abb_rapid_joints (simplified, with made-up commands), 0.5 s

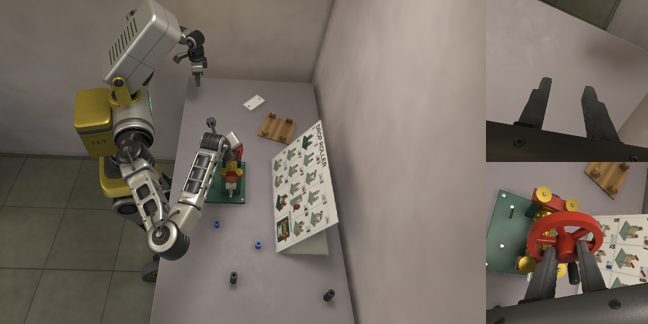R joints 108 80 -87 138 100 -65 134, 355 -185 259, 39 45 -80, 85 17 50, 23. L joints 83 83 -79 129 -88 94 -139, 319 321 152, 0 0 -100, 9 100 0, 36. Torso joints 441. Base. Camera 167 -875 1166, 19 56 -80, 97 -24 6
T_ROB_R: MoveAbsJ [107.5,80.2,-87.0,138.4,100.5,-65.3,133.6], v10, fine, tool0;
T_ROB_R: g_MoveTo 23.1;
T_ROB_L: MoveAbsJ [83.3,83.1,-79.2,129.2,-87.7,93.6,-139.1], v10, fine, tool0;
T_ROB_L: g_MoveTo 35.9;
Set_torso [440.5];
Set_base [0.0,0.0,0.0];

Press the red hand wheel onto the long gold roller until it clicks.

T_ROB_R: MoveAbsJ [101.6,105.1,-99.6,125.8,126.3,-60.5,102.5], v300, fine, tool0;
T_ROB_R: g_MoveTo 0.2;
T_ROB_L: MoveAbsJ [83.3,83.0,-79.3,129.2,-87.8,93.7,-139.0], v10, fine, tool0;
